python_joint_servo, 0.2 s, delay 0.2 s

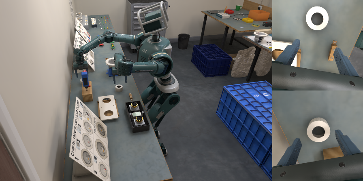R joints 100 16 -116 54 -68 77 124, 605 -148 79, 0 0 -100, -100 0 0, 76. L joints 109 29 -105 127 -79 77 0, 312 71 113, -1 1 -100, -100 8 1, 76. Torso joints 326. Base. Camera 474 1422 971, -17 -80 -57, -98 21 0
right.servo_j([1.750, 0.273, -2.033, 0.949, -1.186, 1.348, 2.165])
right.gripper.move(0.076)
left.servo_j([1.907, 0.505, -1.824, 2.212, -1.374, 1.338, -0.005])
left.gripper.move(0.076)
torso.move(0.326)
base.move(0.000, 0.000, 0.000)

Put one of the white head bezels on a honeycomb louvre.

left.servo_j([1.813, 0.338, -1.842, 2.094, -1.457, 1.295, -0.114])
